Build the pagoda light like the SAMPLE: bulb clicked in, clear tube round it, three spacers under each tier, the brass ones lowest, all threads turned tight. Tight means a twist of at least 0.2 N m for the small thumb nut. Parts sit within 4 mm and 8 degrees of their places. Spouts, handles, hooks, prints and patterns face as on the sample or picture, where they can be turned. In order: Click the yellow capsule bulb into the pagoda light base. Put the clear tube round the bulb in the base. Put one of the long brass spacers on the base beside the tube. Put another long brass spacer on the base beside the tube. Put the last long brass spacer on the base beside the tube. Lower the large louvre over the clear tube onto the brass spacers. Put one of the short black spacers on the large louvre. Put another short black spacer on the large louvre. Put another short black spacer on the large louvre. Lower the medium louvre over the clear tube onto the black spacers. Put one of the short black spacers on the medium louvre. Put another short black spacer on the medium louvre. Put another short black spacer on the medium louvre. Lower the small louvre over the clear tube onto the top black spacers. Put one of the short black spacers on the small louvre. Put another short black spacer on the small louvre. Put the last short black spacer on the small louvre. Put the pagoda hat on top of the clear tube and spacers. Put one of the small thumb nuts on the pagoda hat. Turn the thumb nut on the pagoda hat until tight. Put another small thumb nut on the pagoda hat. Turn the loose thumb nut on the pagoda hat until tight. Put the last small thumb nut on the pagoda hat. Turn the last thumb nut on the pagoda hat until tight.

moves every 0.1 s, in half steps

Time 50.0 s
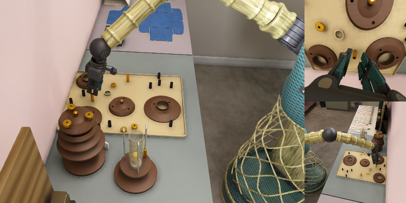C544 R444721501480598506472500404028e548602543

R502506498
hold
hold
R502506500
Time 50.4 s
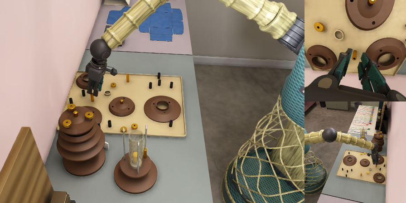C544 R444721501479598506472500404028e547602543

R502516500
R502528498
R502534498
R502530500
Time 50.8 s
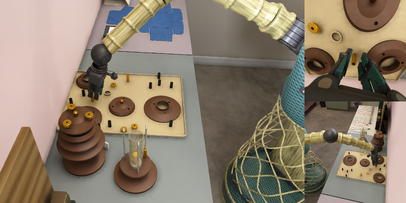C544 R444728501479598506472500404028e546605542

R500518500502500500493
R500508498
R502502498
hold
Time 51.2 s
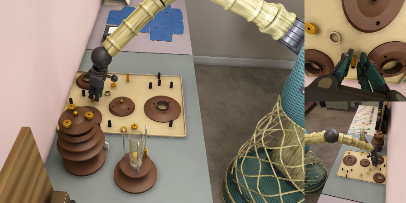C544 R444730501479598506472501404021e545606541

hold
R500498500500500500488
hold
hold
hold
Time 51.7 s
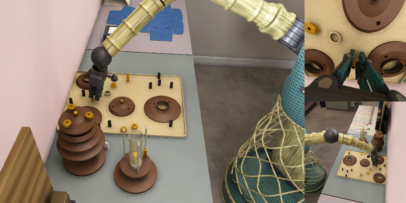C544 R444730501479598506472500404013e545606541

R500500498500500502496
R500500498500500502504
hold
hold
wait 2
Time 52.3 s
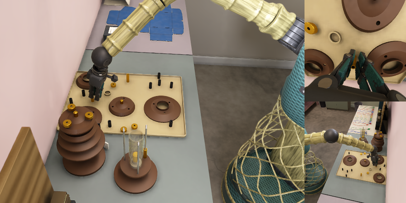C544 R444730501479597506472500404013e545606541

R502484500e502498513
R502466498e508486514
R506436491500504500500
R510414478500510500500
